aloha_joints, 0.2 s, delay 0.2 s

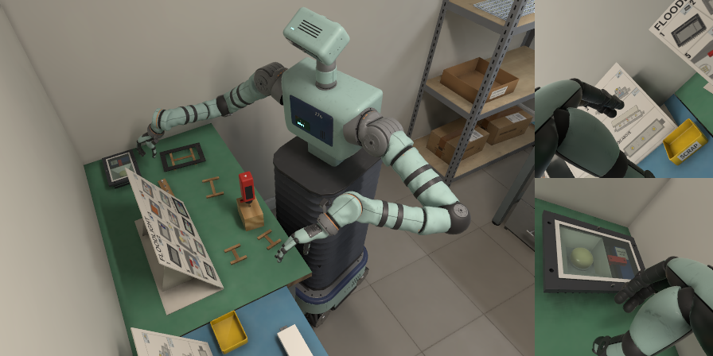R joints 12 48 11 97 51 -104 94, 461 -549 92, 10 5 -99, 47 -88 0, 38, tips 13 13 104, 17 63 105, 3 63 105. L joints 14 73 -9 136 51 -59 64, 463 266 232, 43 -12 -89, -86 23 -45, 81, tips 13 10 103, 18 -89 104, 3 -89 105. Torso joints 268. Base. Camera 917 692 1165, -46 -53 -71, -72 69 -4
[0.245, 1.282, -0.161, 2.366, 0.886, -1.033, 1.120, 1.00, 0.013, 0.010, 0.103, 0.018, -0.089, 0.104, 0.003, -0.089, 0.105, 0.217, 0.842, 0.190, 1.693, 0.886, -1.807, 1.647, 0.47, 0.013, 0.013, 0.104, 0.017, 0.063, 0.105, 0.003, 0.063, 0.105, 0.268, 0.000, 0.000, 0.000]

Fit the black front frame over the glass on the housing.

[0.245, 1.282, -0.161, 2.366, 0.886, -1.033, 1.120, 1.00, 0.013, 0.010, 0.103, 0.018, -0.089, 0.104, 0.003, -0.089, 0.105, 0.232, 0.672, 0.226, 1.816, 0.895, -2.285, 2.048, 0.37, 0.013, 0.019, 0.104, 0.017, 0.059, 0.105, 0.003, 0.060, 0.105, 0.268, 0.000, 0.000, 0.000]
